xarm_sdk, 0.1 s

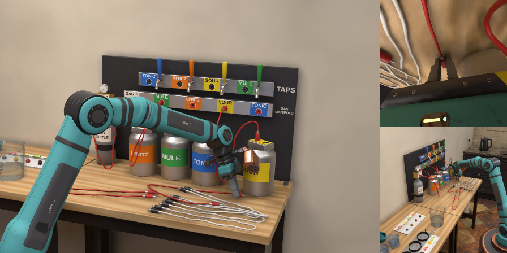R 560 -698 800, -12 -34 -93, 95 -31 -1, 14. Camera -1212 -557 1493, 97 2 -24, 3 -100 3
arm.set_servo_cartesian([559.6, -698.0, 799.6, -179.6, 21.1, 72.0])
arm.set_gripper_position(111)

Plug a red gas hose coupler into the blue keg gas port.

arm.set_servo_cartesian([536.0, -677.5, 835.4, -181.4, 18.4, 69.6])
arm.set_gripper_position(4)
